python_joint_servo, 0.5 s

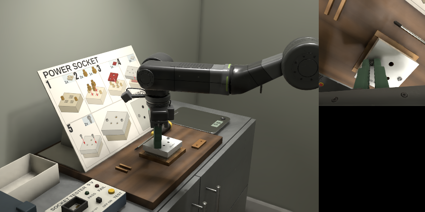R joints -33 52 40 0 88 157, 658 308 77, 0 0 -100, 83 -56 0, 8. Torso joints 263. Camera -58 892 550, 72 -59 -36, -63 -78 1
arm.servo_j([-0.574, 0.915, 0.693, -0.003, 1.535, 2.744])
arm.gripper.move(0.008)
torso.move(0.263)

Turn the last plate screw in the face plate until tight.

arm.servo_j([-0.573, 0.914, 0.696, -0.003, 1.530, 2.905])
arm.gripper.move(0.023)
